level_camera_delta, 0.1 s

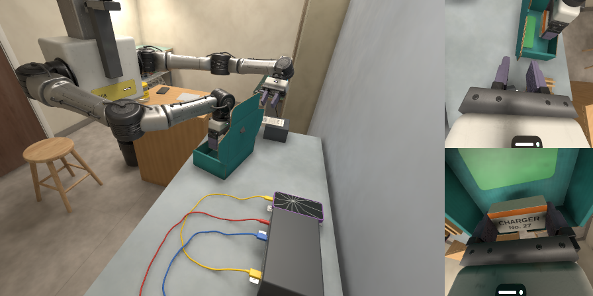R 13 459 718, 0 100 0, -56 0 -83, 85. L 210 328 826, -41 66 -63, -83 2 56, 33. Base. Camera 1336, 3 57 82, 100 -5 0

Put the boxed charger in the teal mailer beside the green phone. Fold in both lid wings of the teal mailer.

R500537500500500500497 L500500500 B500500500
